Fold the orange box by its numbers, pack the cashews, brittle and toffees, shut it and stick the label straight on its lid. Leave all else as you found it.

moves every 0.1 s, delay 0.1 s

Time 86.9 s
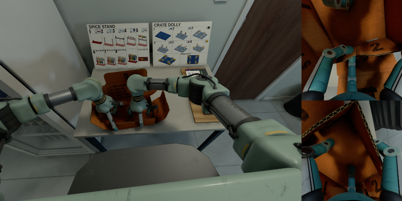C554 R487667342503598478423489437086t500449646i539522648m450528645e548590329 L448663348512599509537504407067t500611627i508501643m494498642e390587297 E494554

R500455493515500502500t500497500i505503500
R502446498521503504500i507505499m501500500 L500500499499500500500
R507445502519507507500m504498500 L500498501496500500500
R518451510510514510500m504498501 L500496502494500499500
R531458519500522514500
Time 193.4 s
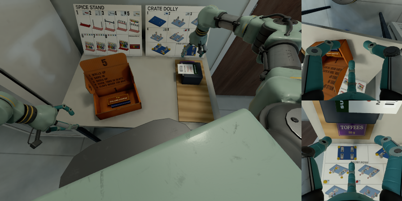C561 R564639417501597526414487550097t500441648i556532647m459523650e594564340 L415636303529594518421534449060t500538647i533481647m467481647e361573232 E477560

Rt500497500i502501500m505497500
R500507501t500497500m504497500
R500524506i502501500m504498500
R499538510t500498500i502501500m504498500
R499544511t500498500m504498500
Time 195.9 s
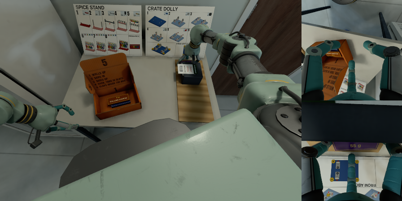C561 R564663424501597525414488550078t500445649i563538646m489506647e576580344 L415636303529594518421534449060t500538647i533481647m467481647e361573232 E477560

R499499498t500504499
hold
hold
R499491498t500505499
R500484498t500506499
R501477499t500507499i498498500
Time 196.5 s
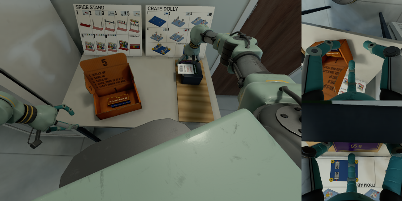C561 R564662424500597526414487550077t500447648i564539646m489506646e576580344 L415636303529594518421534449060t500538647i533481647m467481647e361573232 E477560

R501477498t500509499
R500482498
hold
hold
hold
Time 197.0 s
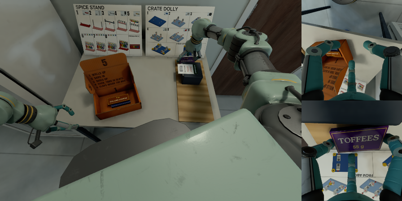C561 R564655424501597526414487550076t500451647i566541644m489506646e581575344 L415636303529594518421534449060t500538647i533481647m467481647e361573232 E477560

hold
hold
R501498497
hold
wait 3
R500481498e503488502
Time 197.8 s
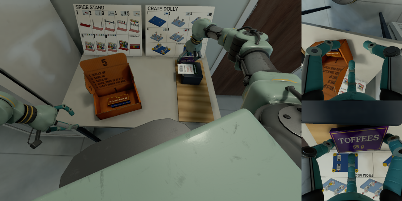C561 R564656424501597526414487550076t500452647i566541644m489506646e581575343 L415636303529594518421534449060t500538647i533481647m467481647e361573232 E477560

R499464497
R495447495
R489444491
R481455482500499500500
R474472473500498500500
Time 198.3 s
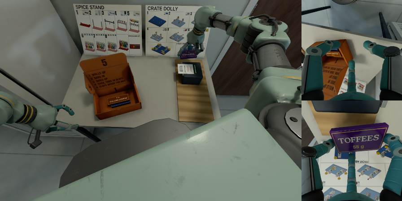C561 R562639422501597526414487550076t500452647i566541644m489506646e587567343 L415636303529594518421534449060t500538647i533481647m467481647e361572232 E477560

R469486461500497500500
R465492451500496500500
R464494444499496500500
R464496441499495500500e513493493
R464497440499495501500e508494496
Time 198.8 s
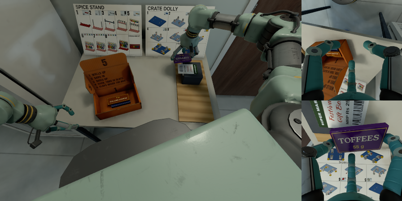C561 R548634405500596526412487546076t500452647i566541644m489506646e596562339 L415636303529594518421534449060t500538647i533481647m467481647e361572232 E477560

R462498440500495501500
R463499440500495500500
R464501440499495500500
R466501439499495500500
R467503439499495500500
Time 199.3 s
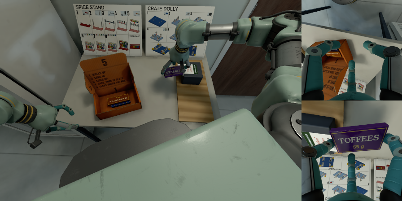C561 R532634380498596526409487539076t500452647i566541644m489506646e598560338 L415636303529594518421534449060t500538647i533481647m467481647e361573232 E477560

R466504439499495500500
R464505442499496501500
R460505449499497501500
R454505458500497500500
R447505468500498500500
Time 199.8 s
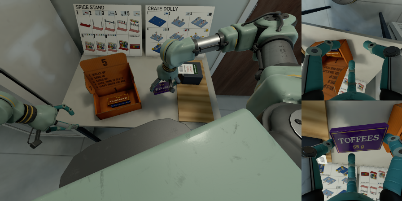C561 R517636356496597525407487534076t500452647i566541644m489506646e589563343 L415636303529594518421534449060t500538647i533481647m467481647e361573233 E477560

R441506474
R438506478
R436506478
R437506479
R439505481
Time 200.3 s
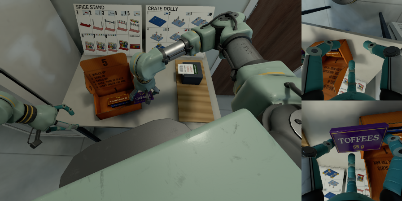C561 R491640345496597525406487532076t500452647i566541644m489506646e562566351 L415636303529594518421534449060t500538647i533481647m467481647e362573232 E477560

R443504489
R447504498
R450503513
R454502523
R468501520
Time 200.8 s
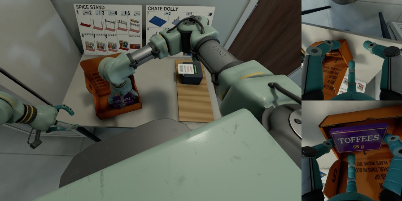C561 R467642345496597525406488532076t500452647i566541644m489506646e536568350 L415636303529594518421534449060t500538647i533481647m467481647e362572233 E477560

hold
hold
R501498500
hold
hold
